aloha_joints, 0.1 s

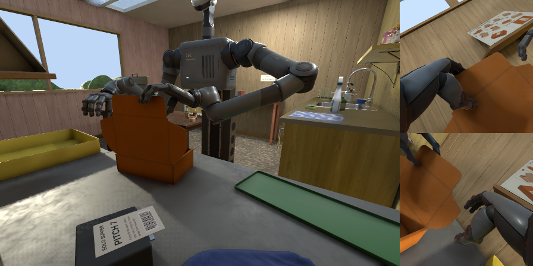R joints 0 18 -5 122 45 -50 -23, 581 -166 203, 47 33 -82, 68 47 57, 71, tips 17 3 123, 28 91 124, 6 91 125, -17 91 121. L joints 26 67 -60 116 -63 -38 126, 566 95 256, 76 -32 -57, -53 20 -82, 60, tips 17 -8 124, 27 -84 125, 6 -85 125, -16 -85 121. Torso joints 722. Base. Camera 966 524 339, -82 -51 -27, -53 85 1
[0.453, 1.168, -1.039, 2.021, -1.106, -0.669, 2.193, 0.63, 0.017, -0.008, 0.124, 0.027, -0.084, 0.125, 0.006, -0.085, 0.125, -0.016, -0.085, 0.121, -0.007, 0.321, -0.081, 2.124, 0.793, -0.872, -0.395, 0.74, 0.017, 0.003, 0.123, 0.028, 0.091, 0.124, 0.006, 0.091, 0.125, -0.017, 0.091, 0.121, 0.722, 0.000, 0.000, 0.000]

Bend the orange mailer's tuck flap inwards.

[0.429, 1.122, -1.026, 1.961, -1.269, -0.708, 2.303, 0.62, 0.017, -0.008, 0.124, 0.027, -0.082, 0.125, 0.006, -0.085, 0.125, -0.016, -0.086, 0.121, -0.006, 0.321, -0.081, 2.123, 0.792, -0.872, -0.395, 0.75, 0.017, 0.003, 0.123, 0.028, 0.091, 0.124, 0.006, 0.091, 0.124, -0.017, 0.091, 0.121, 0.721, 0.000, 0.000, 0.000]
